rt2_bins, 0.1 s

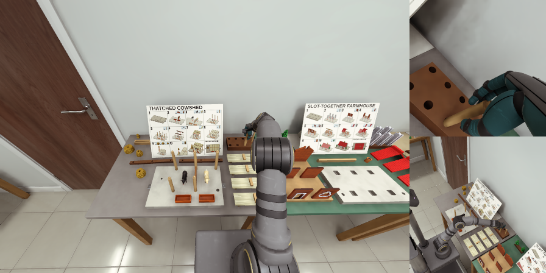R 622 -103 107, 0 0 -100, 100 0 0, 22, tips 13 22 104, 20 56 106, 6 57 105. Base. Camera 23 157 662, 74 -2 -68, -2 -100 0

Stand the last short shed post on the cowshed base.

0 128 128 128 128 128 128 214 128 128 128 128 127 128 128 128 128 128 128 128
